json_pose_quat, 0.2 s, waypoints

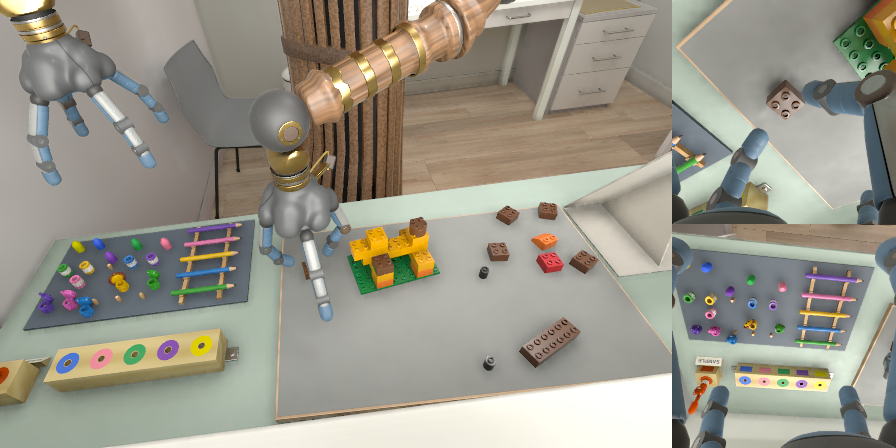R 585 -39 269, 0 0 -100, 0 100 0, 195, tips 0 -110 179, 109 0 179, 0 109 179, -109 0 179. L 494 309 70, 0 -1 -100, -76 64 0, 54, tips 0 37 178, 146 0 158, 0 -37 179, -146 0 157. Base. Camera 807 642 595, -55 -45 -71, -56 82 -9
{"right": {"position": [0.585, -0.039, 0.269], "rotation": [0.001, 0.000, -1.000, 0.000], "gripper": 0.195, "thumb": [0.000, -0.110, 0.179], "index": [0.109, 0.000, 0.179], "middle": [0.000, 0.109, 0.179], "ring": [-0.109, 0.000, 0.179]}, "left": {"position": [0.494, 0.309, 0.070], "rotation": [0.003, 0.421, -0.907, 0.002], "gripper": 0.054, "thumb": [0.000, 0.037, 0.178], "index": [0.146, 0.000, 0.158], "middle": [0.000, -0.037, 0.179], "ring": [-0.146, 0.000, 0.157]}, "base": [0.000, 0.000, 0.000]}

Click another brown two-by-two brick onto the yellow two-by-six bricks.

{"left": {"position": [0.494, 0.309, 0.067], "rotation": [0.003, 0.421, -0.907, 0.003], "gripper": 0.053, "thumb": [0.000, 0.036, 0.179], "middle": [0.000, -0.035, 0.179], "ring": [-0.146, 0.000, 0.158]}}
